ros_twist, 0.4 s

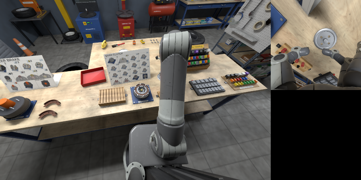R 658 -142 109, -1 0 -100, 83 -56 -1, 36, tips 0 -31 158, 30 124 157, 0 29 160, -30 125 157. Camera 12 154 746, 58 -2 -82, -4 -100 0

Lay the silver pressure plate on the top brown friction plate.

twist: {linear: {x: 0.075, y: -0.073, z: -0.121}, angular: {x: 0.01, y: 0.01, z: 0.33}}
gripper: {position: 0.036}
thumb: {thumb_x: 0.000, thumb_y: 0.000, thumb_z: 0.000}
index: {index_x: 0.000, index_y: 0.000, index_z: 0.000}
middle: {middle_x: 0.000, middle_y: 0.000, middle_z: 0.000}
ring: {ring_x: 0.000, ring_y: 0.000, ring_z: 0.000}
